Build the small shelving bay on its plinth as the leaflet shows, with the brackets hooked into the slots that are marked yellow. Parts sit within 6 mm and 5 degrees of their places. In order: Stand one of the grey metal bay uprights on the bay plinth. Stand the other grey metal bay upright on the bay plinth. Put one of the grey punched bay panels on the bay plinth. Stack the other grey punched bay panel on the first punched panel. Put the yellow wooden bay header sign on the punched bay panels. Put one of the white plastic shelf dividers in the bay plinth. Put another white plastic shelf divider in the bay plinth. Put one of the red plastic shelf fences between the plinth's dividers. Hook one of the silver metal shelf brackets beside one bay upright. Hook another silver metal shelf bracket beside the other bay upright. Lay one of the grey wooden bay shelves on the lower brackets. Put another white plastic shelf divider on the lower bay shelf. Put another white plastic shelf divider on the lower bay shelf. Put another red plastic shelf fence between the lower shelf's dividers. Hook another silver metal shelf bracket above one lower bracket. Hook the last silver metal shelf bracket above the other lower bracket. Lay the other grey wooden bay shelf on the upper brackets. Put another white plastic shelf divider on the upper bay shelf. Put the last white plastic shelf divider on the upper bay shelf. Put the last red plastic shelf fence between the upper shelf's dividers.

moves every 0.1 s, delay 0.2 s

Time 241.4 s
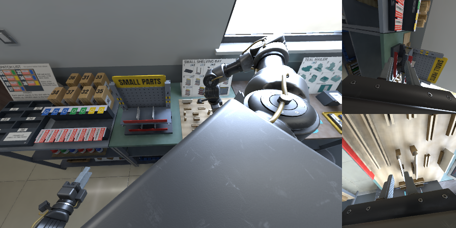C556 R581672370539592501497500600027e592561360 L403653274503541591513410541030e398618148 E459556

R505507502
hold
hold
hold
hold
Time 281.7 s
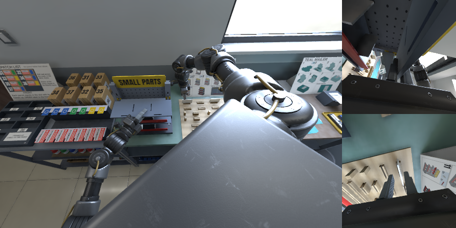C556 R527676409517598501496500600026e547574370 L466630346554500584500400500008e423636225 E459556

L499500509
L500499508
L500499508
L500499508
hold
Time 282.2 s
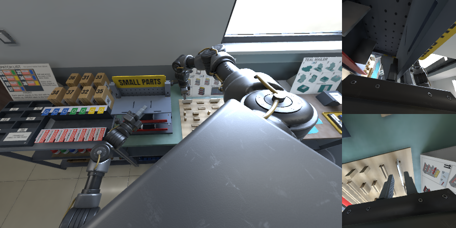C556 R527676409517598501496500600026e547574370 L465630350554500584500400500008e424634230 E459556

L500500502
hold
hold
hold
hold
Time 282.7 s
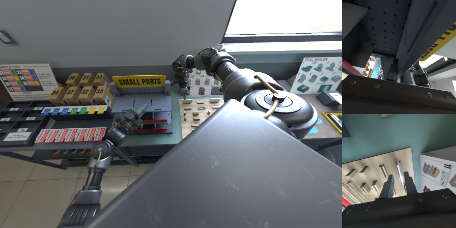C556 R527676409517598501496500600026e547574370 L465631352554500584500400500008e424633231 E459556

L500502500
L500505500
L500507499500499500500
L500506499
hold
hold
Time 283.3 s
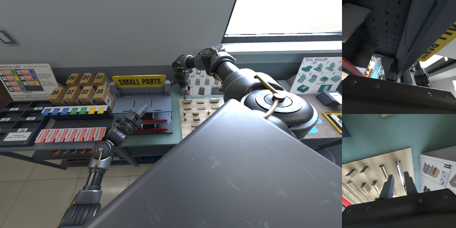C556 R527676409517598501496500600026e547574370 L465633352554500584500400500008e424634231 E459556

hold
L499501500500500500522
hold
hold
hold
hold
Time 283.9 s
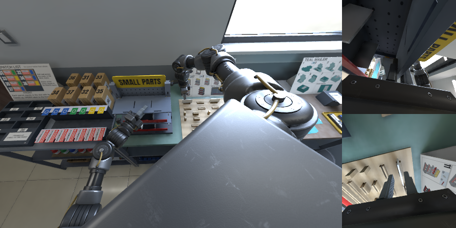C556 R527676409517598501496500600026e547574370 L465633352554499584500400499022e424634231 E459556

hold
hold
hold
L493500489
L486500478
L480500469
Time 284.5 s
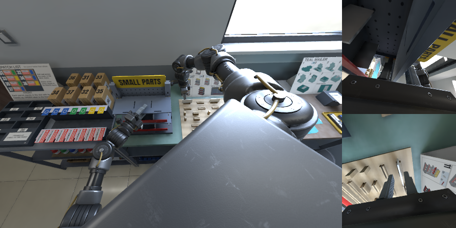C556 R527676409517598501496500600026e547574370 L465633351554500584500400500030e424634230 E459556

L479499466500500500500
R499499499 L475499462
L472499459
L469499457e475500457
L468499455
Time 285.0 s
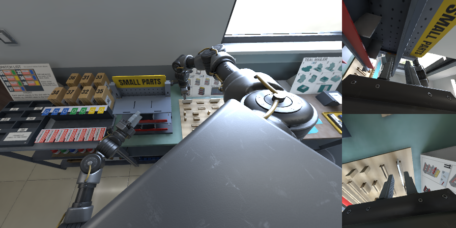C556 R527676409517598501496500600026e547574370 L455633336554500584500400500030e416637213 E459556

L466497455
L466497455
L466497456
L466498456
L466497456
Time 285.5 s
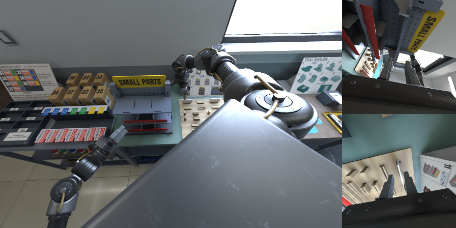C556 R527676409517598501496500600026e547574370 L439632314554500584500400500030e405635191 E459556

L465497457
L465497457
L465497457
L465497457
L466497458
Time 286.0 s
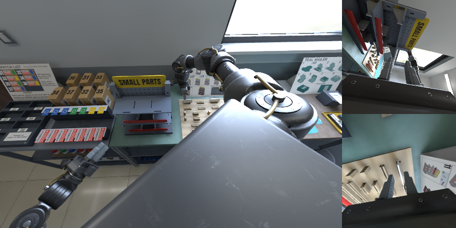C556 R527676409517598501496500600026e547574370 L422631293554500584500400500030e396626170 E459556

L470497462
L476498469
L486499482
hold
L499500500
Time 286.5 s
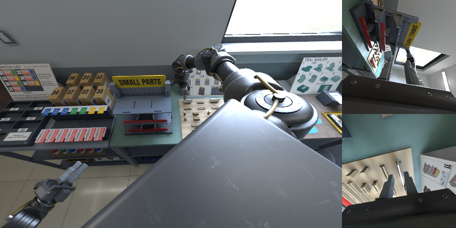C556 R527676409517598501496500600026e547574370 L407630274554500584500400500030e391617155 E459556

hold
hold
R502508500
R504518500
R505525501
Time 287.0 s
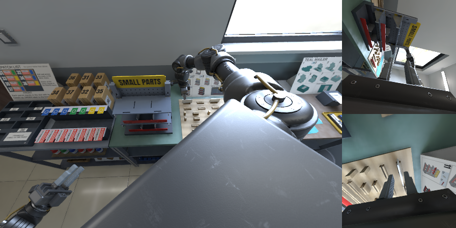C556 R527677409517598501496500600026e546575370 L406630274554500584500400500030e391617155 E459556

R504524502
R503521501
R503516500
R502508500
hold
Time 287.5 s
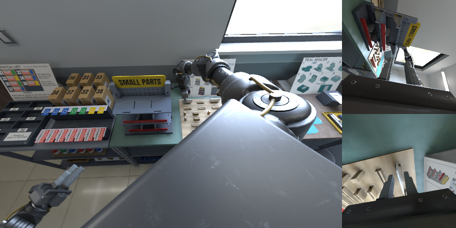C556 R529687410517598501496500600026e541583367 L406630274554500584500400500030e391617155 E459556

R500500500
R500500500500500500474
hold
hold
hold
hold
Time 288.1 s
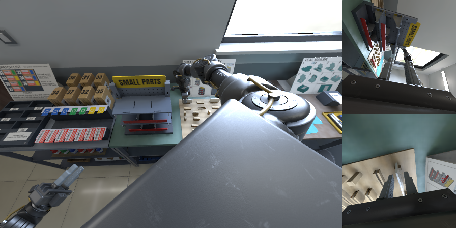C556 R529689410517598501496500600012e541583367 L406630274554500584500400500030e391617155 E459556

hold
hold
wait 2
R500487500
R500473500
R498461500500498500500
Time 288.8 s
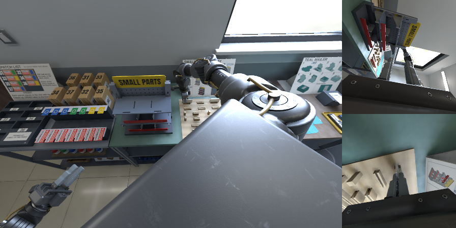C556 R529689410517598501496500600003e542582367 L406630274554500584500400500030e391617155 E459556

R496455498500496501500
R490450497500494501500
R485446497500492501500e515463506
R480445495500491500500e505463506
R478445494500491500500e500460505
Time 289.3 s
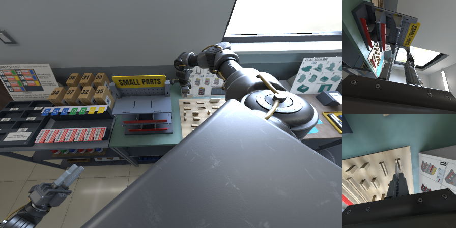C556 R526668409516599503490499600003e552567371 L406630274554500584500400500030e391617155 E459556

R476446493501490501500e497456505
R475447491501490501500e492452502 Le500500500
R474447489500489500500e489450500
R474448488500489500500e485453498
R472448488500489500500e485457496 L500499500
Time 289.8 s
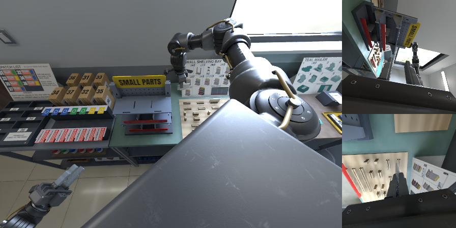C556 R514639405514599507472497596003e551545373 L406630274554500584500400500030e391617155 E459556

R472450487500489500500e484459494
R471451485500488500500e483460492
R471452483501488500500e483462491
R470452482501487500500e481460488
R469453481500487499500e479461486
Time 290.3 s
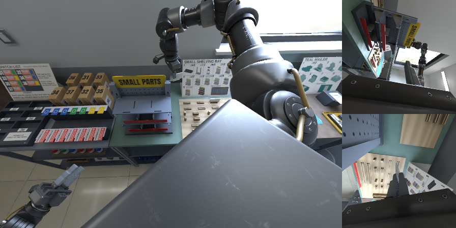C556 R501616399512599510455496589003e544524370 L406629274554500584500400500030e391617155 E459556

R469455479500486499500e479464485
R467456477500486499500e478462481
R467458475501486500500e477464480
R466460473500485499500e477469480
R465464470500484499500e475470477
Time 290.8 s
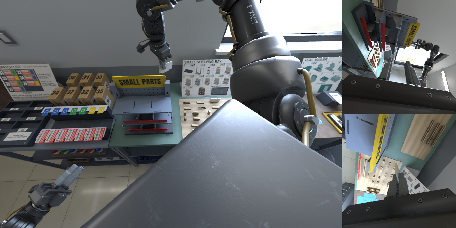C556 R486594389510598514436496577003e534505361 L406630274554500584500400500030e391617155 E459556

R463468468500484499500e473469473
R462475464500483499500e472474474
R461483462500483499500e472483479
R461496460500482499500e470492483
R463510461500482499500e469500488
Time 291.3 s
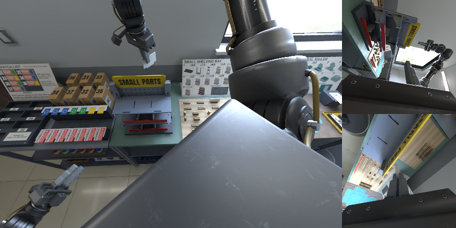C556 R466577372507598518415496553003e520492350 L406629274554500584500400500030e391617155 E459556

R467527464500481499500e469510494
R473540470500481499500e472521502
R480549476500482499500
R485553482500483499500
R490556488499483500500
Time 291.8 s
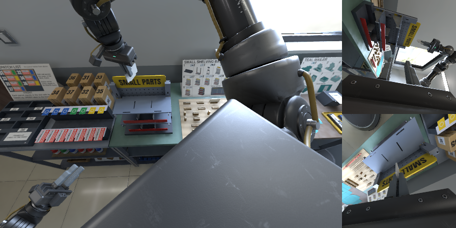C556 R451591355504598520403499525003e505498348 L407629274554500584500400500030e391617155 E459556

R494557492499484500500
R497555495500485500500
R498549497500488499500
R499531498500493499500e491518503
R500512500500497500500
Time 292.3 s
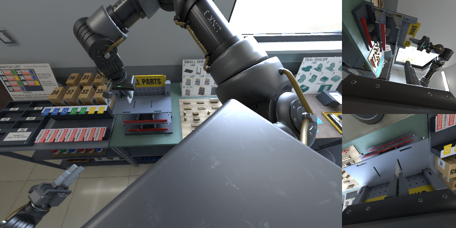C556 R448615351500598520400500500003e496516352 L406629274554500584500400500030e391617155 E459556

R500500500
hold
hold
hold
hold
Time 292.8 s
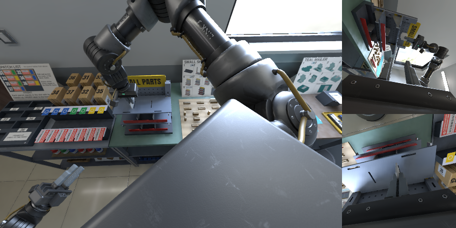C556 R447621351499598519400500496003e495517352 L406629274554500584500400500030e391617155 E459556

hold
hold
R501500500
hold
hold
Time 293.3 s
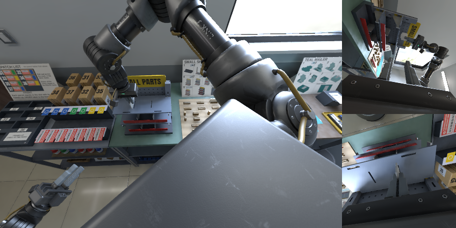C556 R447621351499598519400500496003e496517352 L406629274554500584500400500030e391617155 E459556

hold
R500505502
R501510503501500500500
R501512503
R500510502
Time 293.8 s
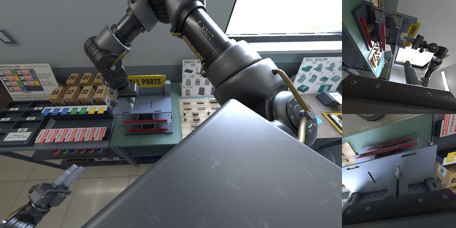C556 R448623352499598520400500496003e495519353 L406629274554500584500400500030e391617155 E459556

R500508501
R500507500
hold
hold
hold
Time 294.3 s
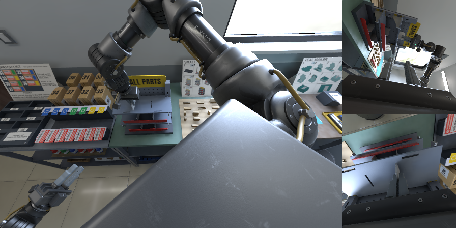C556 R448627352499598520400500496003e494521353 L406629274554500584500400500030e391617155 E459556

hold
hold
R500501500500499500510
R500501500500499500507 L500500500
R500501500500500500500
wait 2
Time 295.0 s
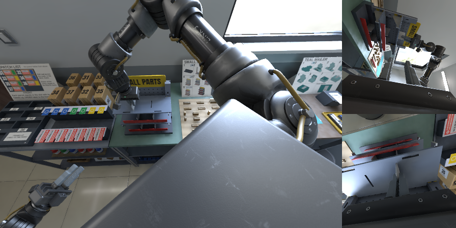C556 R448627352499598520400500495010e494522353 L406629274554500584500400500030e391617155 E459556

hold
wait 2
R501486497500500500517
R503473495
R517467493501503501500
R533473492501506502500e528474505
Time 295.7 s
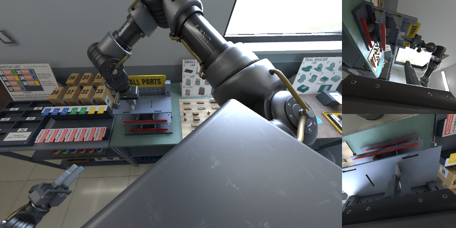C556 R448622351499598520400500496012e496518353 L406630274554500584500400500030e391617155 E459556

R549484496500509502500e537481512
R557495501500511502500e541489516
R561504505500512501500e546504523
R560508508500512501500e548514524
R558510510500512501500
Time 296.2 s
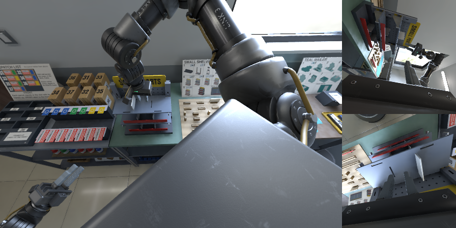C556 R473616350499598522401496512027e513511359 L406630274554500584500400500030e391617155 E459556

R557512513500513501500
R556514515500514501500
R555516517500514501500
R554518520500514500500
R553520522500515500500e559528508
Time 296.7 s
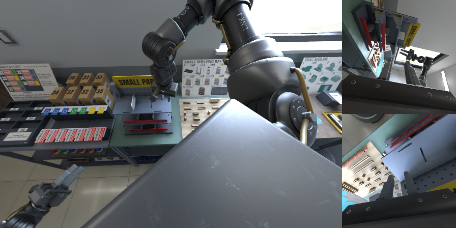C556 R498622356501598522405494532027e539519368 L406630274554500584500400500030e391617155 E459556

R551521524500515500500e558530503
R551522526500516499500
R549522527500516499500
R547522528500516499500
R546523529500517499500e546529490
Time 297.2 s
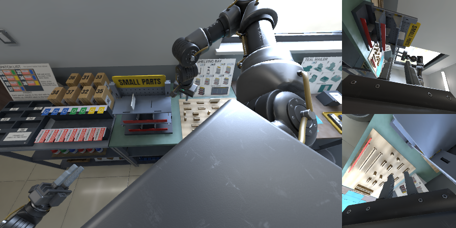C556 R523632368507598520417495556027e567532369 L406629274554500584500400500030e391617155 E459556

R545524531500517498500
R545526532500517498500e531526490
R543526533500517498500e525522491
R543526533501518497500e518521493
R542526533501518497500e511517496
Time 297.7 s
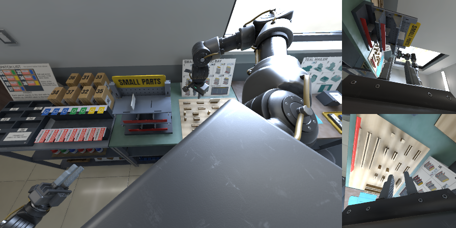C556 R545644383515598516436497577027e585545364 L406629274554500584500400500030e391617155 E459556

R541527533501518497500e504518498 Le500501500
R539528533501518497500e499517500
R539530532501519496500
R538531532501519496500
R538532531502519496500e482525506
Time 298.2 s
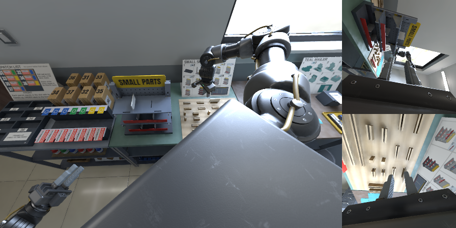C556 R566658399525596510463500593027e586554363 L406629274554500584500400500030e391617155 E459556

R535534528502518496500
R529536521502517496500
R521533514502514496500
R511522507501509498500
hold
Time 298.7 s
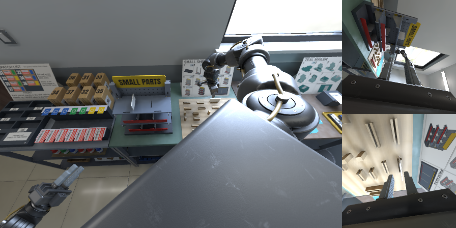C556 R584676411534594502494500600027e575568366 L406629274554500584500400500030e391617155 E459556

hold
hold
hold
hold
hold
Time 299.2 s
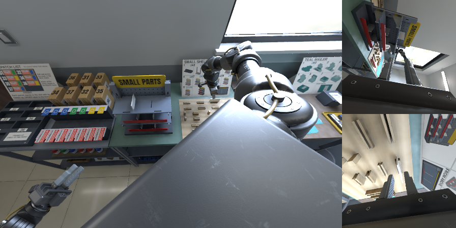C556 R584677412534594502496499600027e573570367 L406629274554500584500400500030e391617155 E459556

hold
R503509500
R506518500
R508524500
R507523501
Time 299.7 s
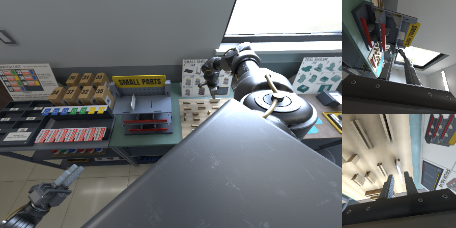C556 R585680412534594502496499600027e571573367 L406629274554500584500400500030e391617155 E459556

R506520501
R504515501
R503508500
hold
hold
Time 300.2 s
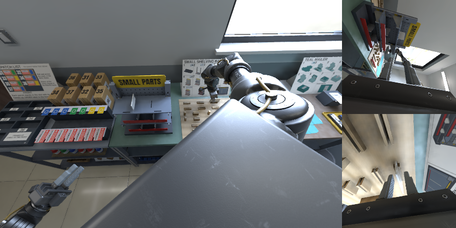C556 R588689412534594502496500600027e567582365 L406629274554500584500400500030e391617155 E459556

R500500500500500500474
hold
hold
hold
hold
hold
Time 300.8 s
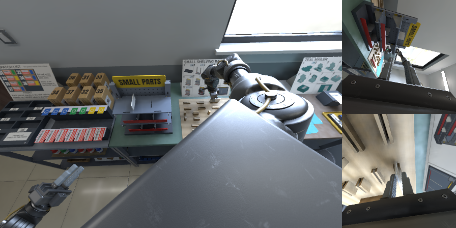C556 R588689412534594502496500600004e567582365 L406629274554500584500400500030e391617155 E459556

hold
hold
R500487500
R499473499500499500500
R496461497499496500500
R490458492497492500500
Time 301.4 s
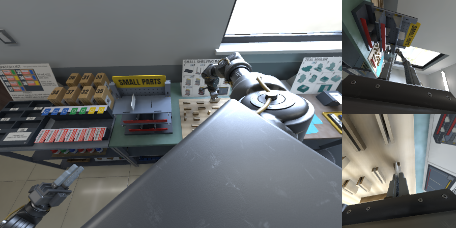C556 R588684412534594502496499600003e570577365 L406629274554500584500400500030e391617155 E459556

R479458483496488500500
R469462475495485500500e521467498
R463465470495484500500e515470498
R462469467495484501500
R460470466496484501500
